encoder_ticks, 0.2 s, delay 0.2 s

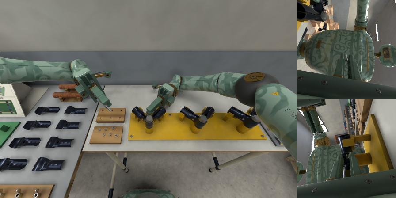R joints 91 13 -122 57 -30 115 -77, 429 -6 76, -75 67 0, 5 6 -100, 16. L joints 108 42 -123 90 -31 112 -69, 385 130 182, -72 -69 0, -6 6 100, 8. Torso joints 270. Base. Head 0 50. Camera 172 0 451, 64 0 -77, 0 -100 0
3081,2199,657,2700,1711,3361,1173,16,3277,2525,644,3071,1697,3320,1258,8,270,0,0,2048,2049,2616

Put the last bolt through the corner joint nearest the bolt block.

3096,2209,663,2734,1727,3333,1197,16,3277,2525,644,3071,1697,3320,1258,0,270,0,0,2048,2049,2616
